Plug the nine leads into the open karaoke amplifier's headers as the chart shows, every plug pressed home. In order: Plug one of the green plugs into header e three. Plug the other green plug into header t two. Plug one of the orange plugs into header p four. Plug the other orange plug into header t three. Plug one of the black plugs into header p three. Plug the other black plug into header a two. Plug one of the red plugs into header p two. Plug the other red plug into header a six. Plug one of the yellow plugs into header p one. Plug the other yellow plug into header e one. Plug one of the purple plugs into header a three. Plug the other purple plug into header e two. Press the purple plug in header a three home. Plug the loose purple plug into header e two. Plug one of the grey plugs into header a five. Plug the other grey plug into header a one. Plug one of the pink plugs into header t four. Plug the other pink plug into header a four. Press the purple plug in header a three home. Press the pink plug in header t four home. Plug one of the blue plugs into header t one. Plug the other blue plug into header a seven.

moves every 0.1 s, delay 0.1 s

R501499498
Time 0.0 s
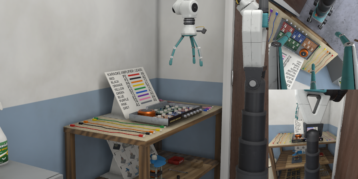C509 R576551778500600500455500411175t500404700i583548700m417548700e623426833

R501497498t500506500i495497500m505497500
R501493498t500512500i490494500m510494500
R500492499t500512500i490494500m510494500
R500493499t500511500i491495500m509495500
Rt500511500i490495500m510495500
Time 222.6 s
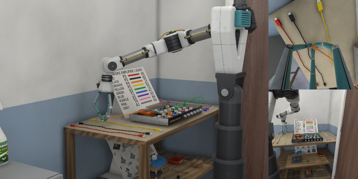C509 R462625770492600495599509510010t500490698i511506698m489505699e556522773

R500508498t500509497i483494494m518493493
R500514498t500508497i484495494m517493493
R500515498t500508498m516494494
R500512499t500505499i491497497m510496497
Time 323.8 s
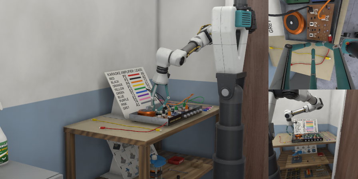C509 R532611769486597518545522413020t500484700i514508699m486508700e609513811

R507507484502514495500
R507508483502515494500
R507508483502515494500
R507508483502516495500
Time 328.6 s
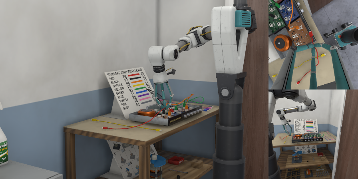C509 R543606757517595526497527404000t500497701i507506701m495503701e591516804

hold
hold
R498499498499496500500
R496499497498491499500
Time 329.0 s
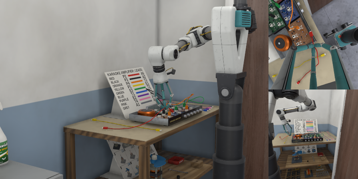C509 R543606757517595526497527404000t500497701i507506701m495503701e591516804

R493500496496484499500
R492500495495479498500
R490500495494476498500
R489500495494473498500e501492502
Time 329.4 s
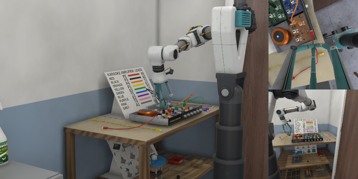C509 R541606756514596524515522404000t500497701i507506701m495503701e591516804

R488500495494472499500
R488500494494471499500
R488500495494471499500
R489501495494471499500
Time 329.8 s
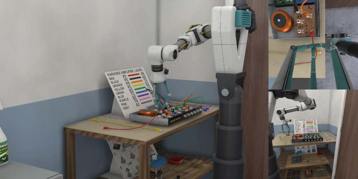C509 R536606755508597521544515412000t500497701i507506701m495503701e590514805

R489502496495471500500
R489503497495471501500
R489504498496471501500
R489505499496471501500
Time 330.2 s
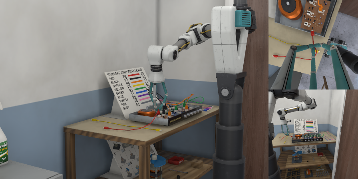C509 R532608754502599517571510430000t500497701i507506701m495503701e591513805

R489506500497471502500
R489507501497471502500
R489508501497471503500
R489508501498471503500
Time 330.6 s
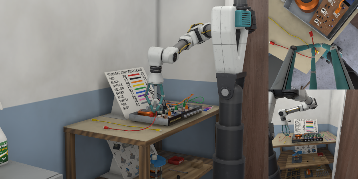C509 R528610754496599513589509456000t500497701i507506701m495503701e593512806

R491507501498474503500
R492506501499477503500e506497503
R494504500499483502500
R495503500500487502500
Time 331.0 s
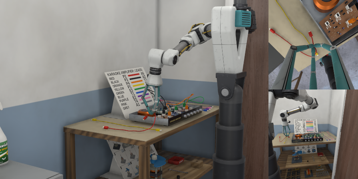C509 R525613755490599509598511483000t500497701i507506700m495503701e595512807

hold
hold
hold
hold
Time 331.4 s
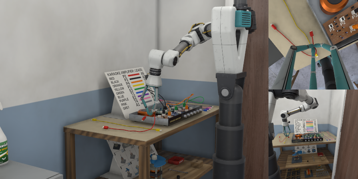C509 R523613755488599508599513492000t500497701i507506700m495503701e595511807

hold
hold
hold
hold
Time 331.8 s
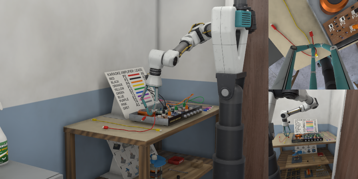C509 R523613755488599508599513492000t500497701i507506700m495503701e596511807

hold
hold
hold
hold
